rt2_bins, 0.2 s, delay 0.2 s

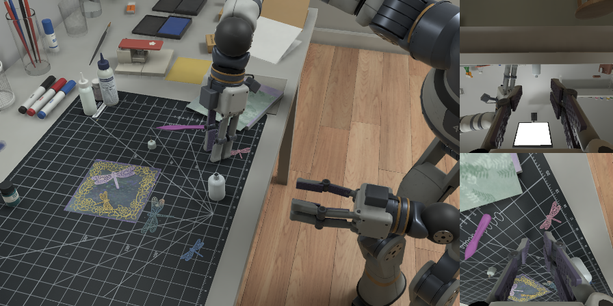R 464 -296 25, 24 5 -97, -5 100 4, 27. L 426 -78 41, 63 -78 0, 78 63 0, 52. Camera 856 292 648, -44 -60 -67, -81 59 0

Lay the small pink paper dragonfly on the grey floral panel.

0 125 128 128 128 127 127 199 128 128 128 128 128 128 144
